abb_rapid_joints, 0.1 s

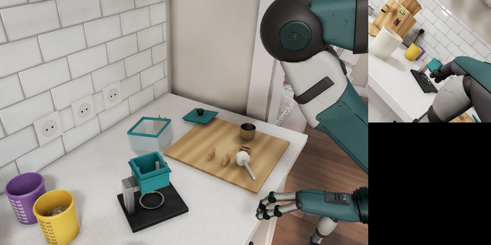R joints -36 93 137 -115 3, 280 181 113, 36 30 -88, 74 49 46, 96, tips 15 -12 123, 21 106 124, 4 106 125. Torso joints 980. Base. Camera 58 581 613, 70 -49 -52, -57 -82 0
MoveAbsJ [-36.0,93.0,137.4,-115.2,2.7], vmax, fine, tool0;
g_MoveTo 96.0;
Set_thumb [15.0,-11.9,123.1];
Set_index [21.2,105.6,124.3];
Set_middle [4.0,106.1,125.3];
Set_torso [980.3];
Set_base [0.0,0.0,0.0];

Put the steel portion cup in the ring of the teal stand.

Set_base [0.0,0.0,-5.6];
